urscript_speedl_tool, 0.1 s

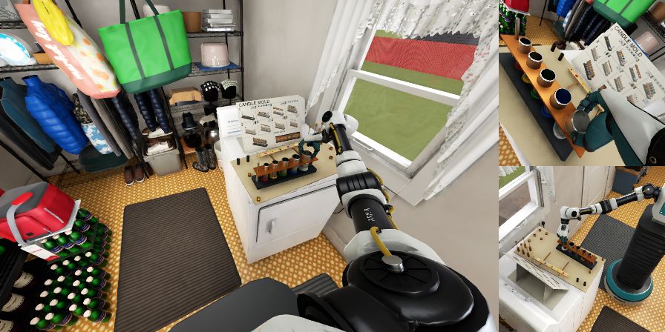R 294 511 655, 1 100 1, -70 0 71, 39, tips 15 19 124, 24 73 125, 6 73 125, -10 43 56, -22 42 51. Base. Head -26 43. Camera 1555, 1 67 74, 100 -1 0

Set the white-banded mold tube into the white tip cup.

speedl(in_tool([-0.002, 0.000, 0.010, 0.00, 0.00, 0.00]), a=5)
rq_move(191)
set_thumb([0.000, 0.000, 0.000])
set_index([0.000, 0.000, 0.000])
set_middle([0.000, 0.000, 0.000])
set_ring([0.000, 0.000, 0.000])
set_little([0.000, 0.000, 0.000])
set_base([0.000, 0.000, 0.00])
set_head([0.00, 0.00])
